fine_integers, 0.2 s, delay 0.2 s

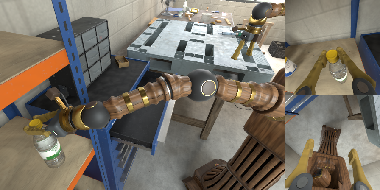R 364 23 1180, 0 0 -100, 0 -100 0, 100. L 319 984 1154, 51 79 -33, 84 -54 0, 25. Camera -99 850 1533, 69 -36 -63, -45 -89 3
36397,2319,118010,31381,12,-15,10000,31942,98434,115404,-19244,-10459,-13636,2466

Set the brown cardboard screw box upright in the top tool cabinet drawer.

36399,2313,118008,31392,14,-3,10000,31947,98434,116085,-19254,-10467,-13641,0
